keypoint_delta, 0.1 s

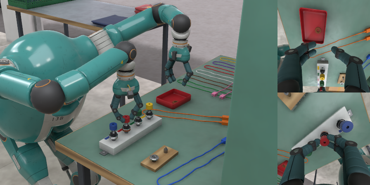R -40 609 1101, 1 100 0, -96 1 -27, 16, tips 0 -17 145, 12 16 146, -12 16 146. L 161 578 1347, 0 100 0, 76 0 -65, 40, tips 0 29 145, 12 -28 146, -12 -28 146. Base. Camera 704, 0 42 91, 100 0 0

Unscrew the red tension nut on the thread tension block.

R500500499499500513500500489t500498500i500502500m500502500 L500500500503500497497500502t500500500i500501500m500501500 B500500500
